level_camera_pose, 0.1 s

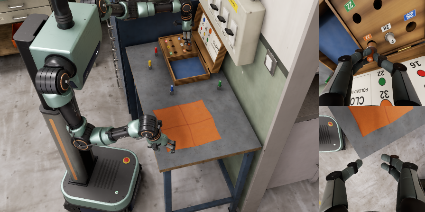R -17 1322 873, 27 95 16, 95 -24 -19, 43, tips 0 -31 145, 12 29 146, -12 29 146. L 137 1357 1672, 12 99 -9, 29 5 95, 3, tips 0 10 145, 12 -9 146, -12 -10 146. Base. Camera 2267, -2 76 65, 100 3 0
R496831468527595516595476481043t500500500i500500500m500500500 L534839668512599491529505595003t500500500i500500500m500500500 B500500500

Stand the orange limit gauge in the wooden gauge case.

R496831468527595516595476481044 L534840668510599490529507595000t500490495i500509496m500508497
